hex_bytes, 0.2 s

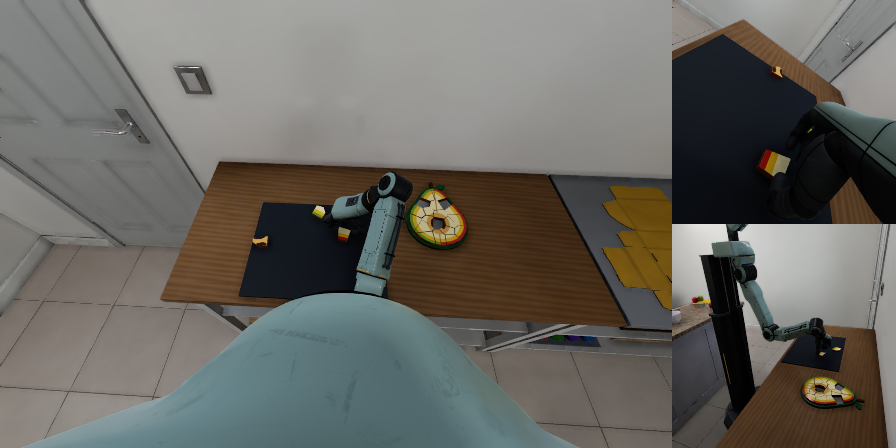R 31 743 467, 1 100 1, -96 1 28, 24, tips 23 27 128, 23 86 131, 8 52 89, -13 49 80. Base. Camera 1632, 0 83 55, 100 0 0

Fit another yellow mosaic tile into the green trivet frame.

8168318467FC80E78FCBC800800800800800800800800800800800800800800800
